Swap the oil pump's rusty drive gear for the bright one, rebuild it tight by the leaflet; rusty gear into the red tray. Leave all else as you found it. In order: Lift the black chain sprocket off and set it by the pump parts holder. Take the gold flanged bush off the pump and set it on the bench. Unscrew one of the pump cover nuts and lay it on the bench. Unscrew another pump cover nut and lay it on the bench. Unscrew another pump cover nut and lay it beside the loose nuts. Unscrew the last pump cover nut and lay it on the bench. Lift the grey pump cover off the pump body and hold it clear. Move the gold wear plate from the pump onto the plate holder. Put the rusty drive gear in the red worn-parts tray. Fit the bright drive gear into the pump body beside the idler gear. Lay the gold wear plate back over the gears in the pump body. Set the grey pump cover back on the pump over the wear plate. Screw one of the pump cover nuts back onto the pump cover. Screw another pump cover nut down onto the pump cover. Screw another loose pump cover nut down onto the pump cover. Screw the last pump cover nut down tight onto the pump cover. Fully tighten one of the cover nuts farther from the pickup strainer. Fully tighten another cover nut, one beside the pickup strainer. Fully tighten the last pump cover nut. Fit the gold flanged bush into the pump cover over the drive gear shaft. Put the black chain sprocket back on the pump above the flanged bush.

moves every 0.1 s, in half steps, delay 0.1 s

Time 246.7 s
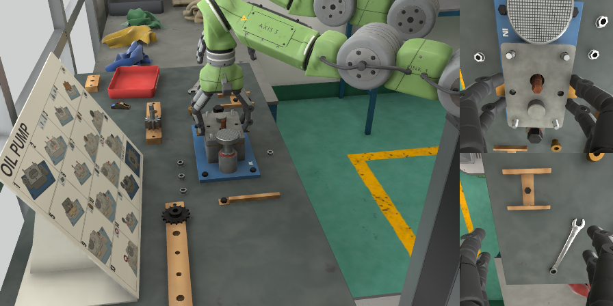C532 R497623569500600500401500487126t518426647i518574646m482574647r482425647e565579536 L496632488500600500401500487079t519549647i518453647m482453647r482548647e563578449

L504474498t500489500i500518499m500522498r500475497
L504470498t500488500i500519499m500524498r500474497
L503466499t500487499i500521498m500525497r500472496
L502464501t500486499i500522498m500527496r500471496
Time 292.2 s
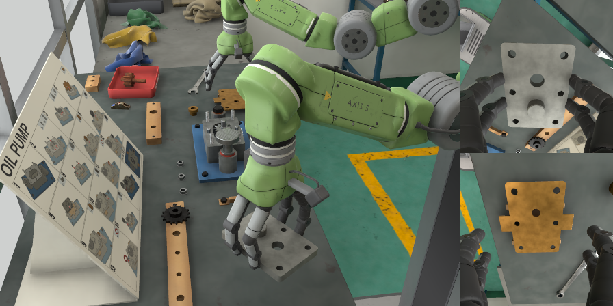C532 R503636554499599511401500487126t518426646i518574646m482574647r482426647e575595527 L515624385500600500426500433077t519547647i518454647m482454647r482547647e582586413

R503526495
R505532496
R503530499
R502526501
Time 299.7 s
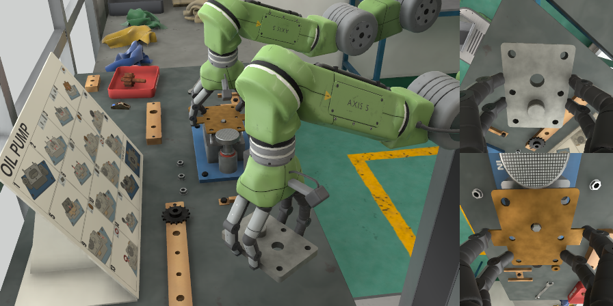C532 R495627490496596527401500486114t518435647i518565647m482541647r482459647e565585507 L514624384500600500426500433077t519547647i518454647m482454647r482547647e582586413

R502508501
R503508502
R503508502
R503508502
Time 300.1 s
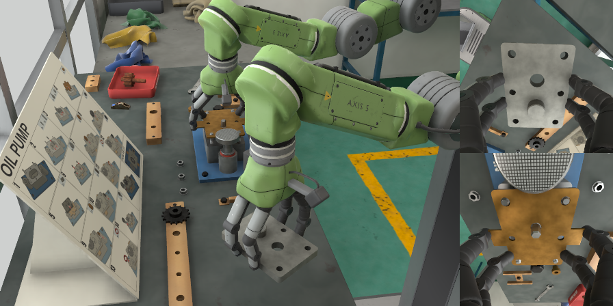C532 R495630490496596527401500486114t518435647i518565647m482541647r482459647e565587507 L514624384500600500426500433077t519547647i518454647m482454647r482547647e582586413

R503508502
R503508502e498500499
R502506501e498500499
R502506501e498504499
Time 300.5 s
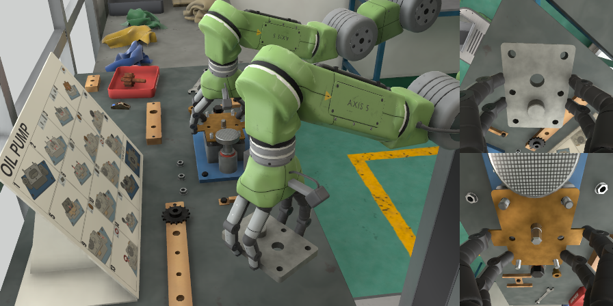C532 R495632490496596527401500486114t518435647i518565647m482541647r482459647e566588507 L514624384500600500426500433077t519547647i518454647m482454647r482547647e582586413

R503508502e498506499
R503506502e498504499
R503506502e498504499
Re498502499
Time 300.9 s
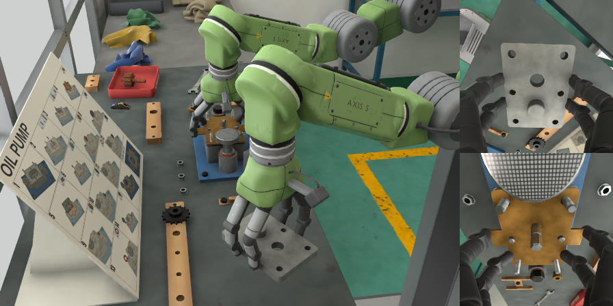C532 R495634490496596527401500486114t518435647i518565647m482541647r482459647e566589507 L514624384500600500426500433077t519547647i518454647m482454647r482547647e582586413

hold
hold
R503500502500502500500t500517503i500476503m500486498r500513498
Rt500506502i500492502m500495500r500504500
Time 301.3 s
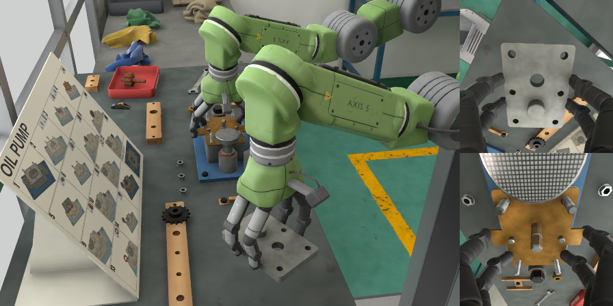C532 R495635490496596527401500486114t518435647i518565647m482541647r482459647e566589507 L515624384500600500426500433077t519547647i518454647m482454647r482547647e582586413

Rt500499500i500501500m500501500r500499500
Rt500499500i500501500m500502500r500498500
Rt500498499i500502500m500503500r500497500
R501500503i500502500m500503500r500496500
Rt500496499i500505500m500509500r500491500
Rt500496500i500505500m500522499r500477499
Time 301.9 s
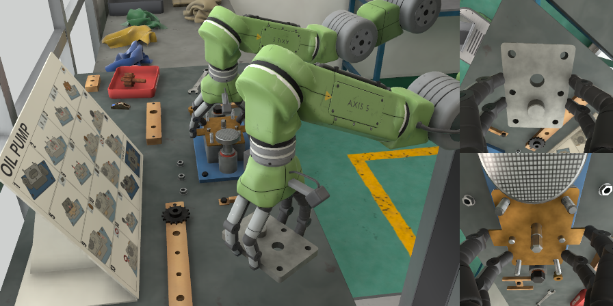C532 R495635490497596527401500487121t518432646i518569647m482543647r482458647e566589507 L515624384500600500426500433077t519547647i518454647m482454647r482547647e582586413

R503500502t500493500m500530499r500464497
Rt500495501r500473498
Rm500513499r500487499
Rt500500501m500503500r500499501
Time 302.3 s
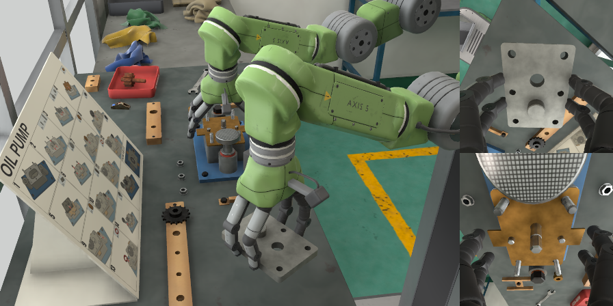C532 R495635490497596527401500487126t518424646i518574647m482573646r482424645e566589507 L514624384500600500426500433077t519547647i518454647m482454647r482547647e582586413

Rt500502500r500502501
hold
hold
R501492503493500500500
R501482503487500498500
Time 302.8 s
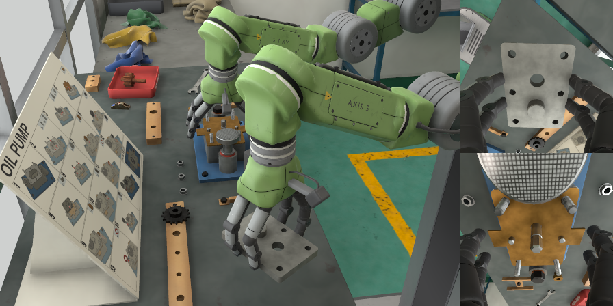C532 R495635490497596527401500487126t518426646i518574647m482574646r482426646e566589508 L515624384500600500426500433077t519547647i518454647m482454647r482547647e582586413

R501468506482500498500
R501456506481500499500
R501448506484500499500
R502452504488500497500
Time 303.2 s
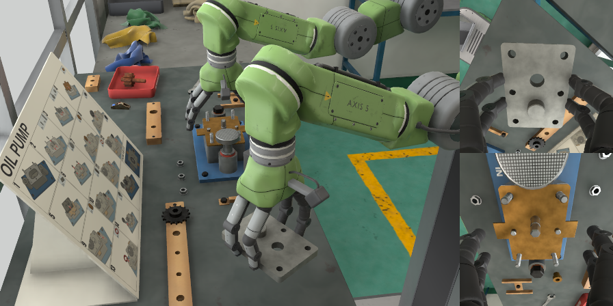C532 R495627490497599514401499487126t518426646i518574647m482574646r482426646e566586510 L514624384500600500426500433077t519547647i518454647m482454647r482547647e582586413

R502470504494500498500
hold
hold
hold
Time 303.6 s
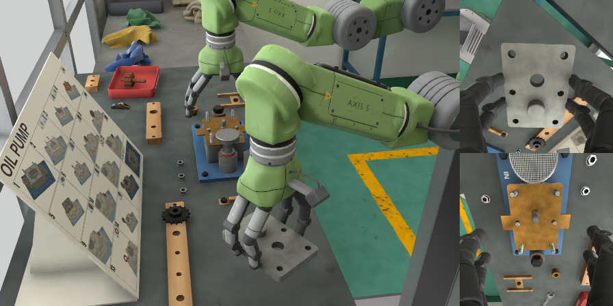C532 R495622491498599510401500487126t518426646i518574647m482574646r482426646e565583510 L514624384500600500426500433077t519547647i518454647m482454647r482547647e582586413

hold
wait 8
R502498511
R502496526
R502494547
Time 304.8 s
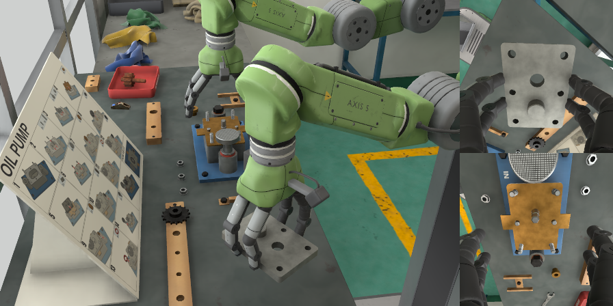C532 R495622491498599511401500487126t518426646i518574647m482574646r482426646e565583511 L514624384500600500426500433077t519547647i518454647m482454647r482547647e582586413

R503492567 L502496504
R505492585 L501496513499502502500
R505490595 L498494525499506502500
R503490599e505502528 L494492544500512500500
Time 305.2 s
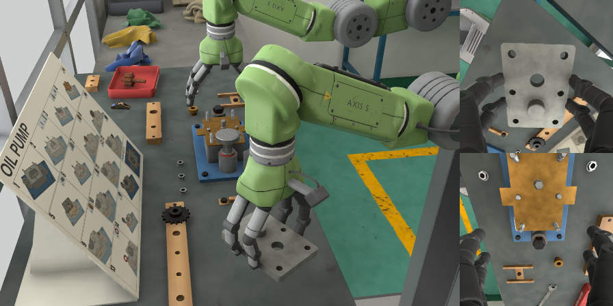C532 R495621507498599510401500487126t518426646i518574647m482574646r482426646e569583517 L514624386500600500425500434077t519547647i518454647m482454647r482547647e582586414

R503492599t500503500i500497500m500497500r500504500e499504526 L489490563500518500500
R503496599498500499500t500509500i500492500m500491500r500509500e499504526 L485488579500522500500
R505500600497500498500t500512500i500488500m500488500r500513500e495506528 L482486587500526500500
R505504600496500499500t500511500i500489500m500488500r500512500 L483488593502528501500
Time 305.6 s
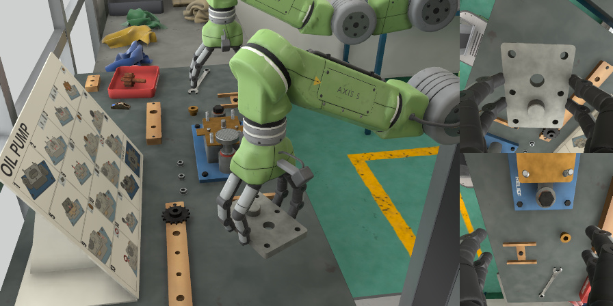C532 R495620525498600509401500487125t518430646i518570647m482570647r482430647e569584521 L512622397499600500418499443077t519547647i518454647m482454647r482547647e582585417

R506506598496500499500t500508500i500489500m500489500r500512500 L483486593502528501500
R508506599496500499500t500506500i500489500m500488500r500512500 L483486593500526500500
R509510598496500499500t500505500i500489500m500488500r500512500 L482488591501526498500
R507508594496502499500t500505500i500489500m500489500r500512499 L482486591503526499500
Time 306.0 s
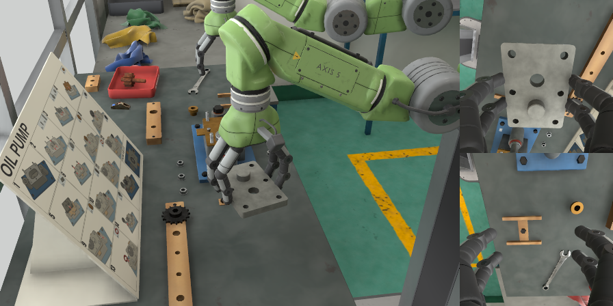C532 R496621546499600505401500486098t518442647i518556647m482556647r482445647e568585528 L508620417500600499408499461077t519547647i518454647m482454647r482547647e581583422

R504508590496500499500t500507500i500489496m500488495r500512493e483492536 L483486590502526501500
R504504575496500499500t500508500i500489492m500488490r500512489e485492533 L483488590502524501500
R506504559497500501500t500509500i500488487m500488486r500513486e486496527 L484490591502520501500
R505500532t500509496i500488487m500489488r500511490e493498514 L487490590502514501500
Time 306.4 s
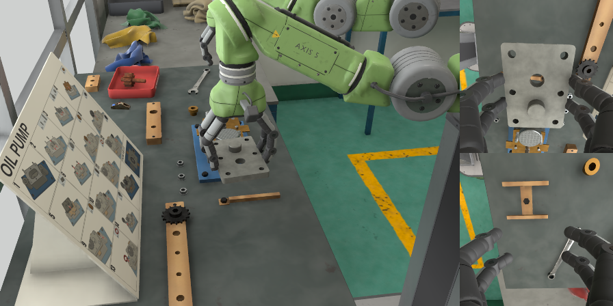C532 R497623566500600500401500487073t518451647i518540642m482538640r482463639e564584536 L503618439500600500402500481077t519547647i518454647m482454647r482547647e574580429

Rt500509492i500489491m500489493r500511494e497500505 L490492590502510501500
R504496498t500509489i500490496m500490497r500510498 L490494590
Rt500512487i500491498m500490499r500510499 L490496590
Rt500511491i500489499m500494499r500505499 L490496590
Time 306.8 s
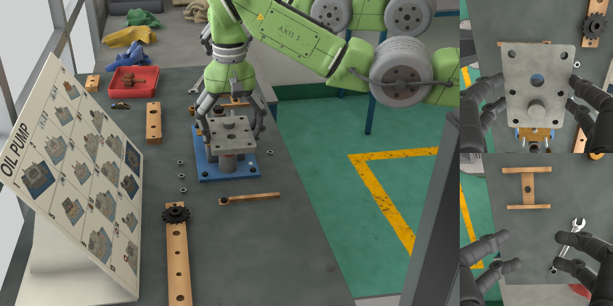C532 R497623569500600500401500487047t518463638i518527631m482526631r482476631e564584537 L500617459500600500401500487077t519547647i518454647m482454647r482547647e569578437

Rt500509495i500495500m500495500r500505500 L490498593
Rt500506499i500495500m500495500r500504500 L490498590
Rt500505500i500497500 L492498584
Rt500507500r500502500 L494504569
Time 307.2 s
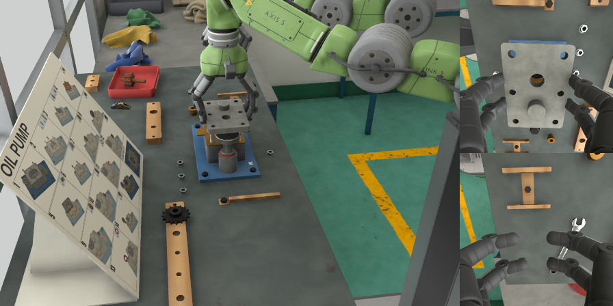C532 R497623569500600500401500487030t518474631i518520631m482520631r482481631e564584537 L497618476500600500401500487077t519547647i518454647m482454647r482547647e564576444

Rt500506500 L496510553
Rt500505500 L499514530
Rt500500499i500498499m500498499r500502499 L499514512
Rt500503498i500494497m500494497r500506497 L503510499
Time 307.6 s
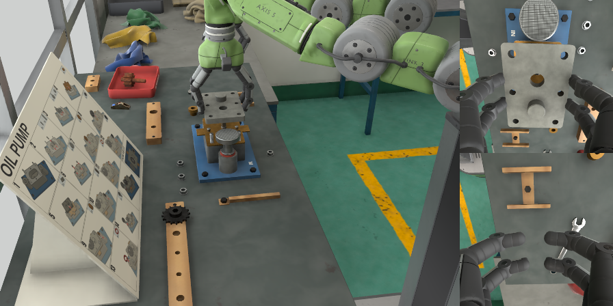C532 R497623569500600500401500487020t518481631i518517630m482517631r482483630e564584537 L496620489500600500401500487077t519547647i518454647m482454647r482547647e561576451

Rt500501500i500499500m500499500r500501500
Rt500502501i500502501m500502501r500498501 L502498497
hold
hold
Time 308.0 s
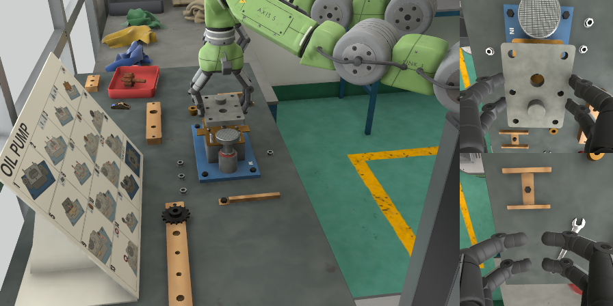C532 R497623569500600500401500487017t518483631i518515630m482516630r482485630e564584537 L496622489500600500401500487077t519547647i518454647m482454647r482547647e561577451

Rm500501500
R503498495 L503496495
hold
hold
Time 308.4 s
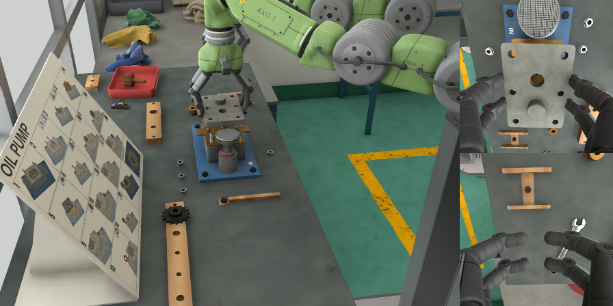C532 R497624569500600500401500487018t518483631i518517630m482517631r482483630e564584537 L495622489500600500401500486077t519547647i518454647m482454647r482547647e561577450

R502496497 L504496498
L504496498
hold
L504498498498500499500
L503500499
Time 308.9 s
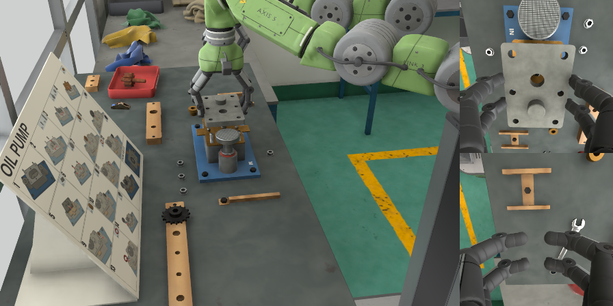C532 R497623569500600500401500487018t518483631i518517630m482517630r482483630e564584537 L496622489500600500401500486077t519547647i518454647m482454647r482547647e561577451

L503502499497500501500
L504506498
L504508498
L502508497
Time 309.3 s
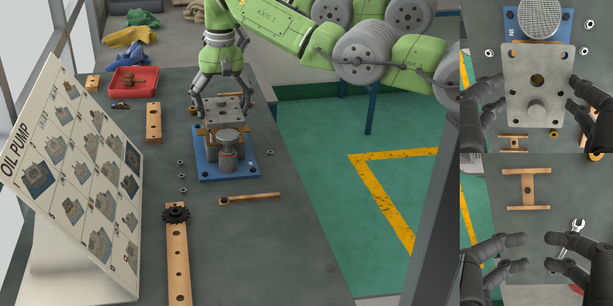C532 R497623569500600500401500487018t518483631i518517630m482517630r482483630e564584537 L496623489500600498401500486077t519547647i518454647m482454647r482547647e561577451

L502506497
L503508495
L504508493
L503506495
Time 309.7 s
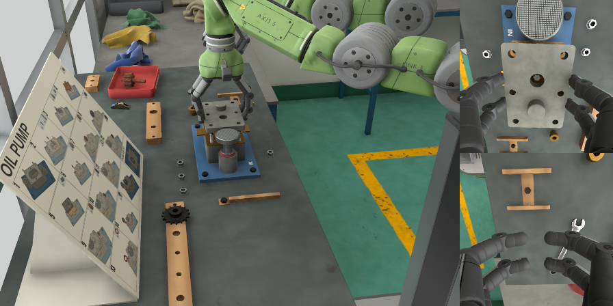C532 R497623569500600500401500487018t518483631i518517630m482517630r482483630e564584537 L496626488500600499401500486077t519547647i518454647m482454647r482547647e561578451

L502504497
L503506499
L503508499
L503508499
